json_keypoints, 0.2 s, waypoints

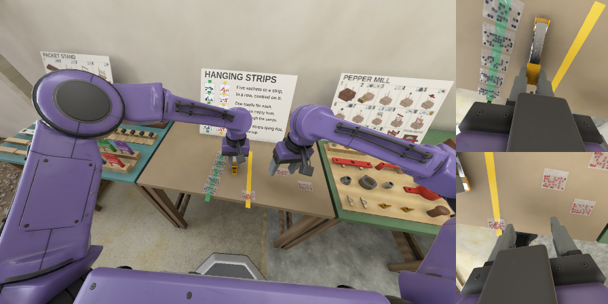R 428 -159 868, 0 6 -100, 21 -98 -6, 61. L 484 3 807, -7 0 -100, 1 -100 0, 20. Base. Camera 127 6 1306, 64 4 -76, 7 -100 0
{"right": {"points": [427.9, -165.8, 987.7, 419.9, -119.0, 870.2, 436.7, -198.6, 865.6]}, "left": {"points": [492.0, 3.4, 927.2, 484.4, -16.7, 807.5, 483.9, 23.1, 807.4]}, "base": [0.0, 0.0, 0.000]}

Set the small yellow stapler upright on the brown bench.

{"right": {"points": [427.0, -163.5, 987.9, 417.1, -123.3, 868.1, 436.2, -202.5, 867.7]}, "left": {"points": [491.8, 3.6, 923.2, 484.6, -28.7, 803.5, 483.7, 35.1, 803.4]}, "base": [0.0, 0.0, -0.001]}
